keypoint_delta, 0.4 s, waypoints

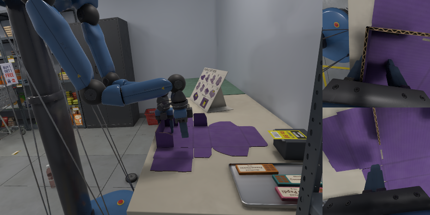R 70 345 730, 10 100 -1, 18 -1 98, 0. L -8 408 936, 3 100 0, 98 -3 -17, 50. Base. Camera 1222, -3 28 96, 100 9 0

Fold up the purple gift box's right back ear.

R530525424531494489532494498 L503511500490503503499499501 B500500500
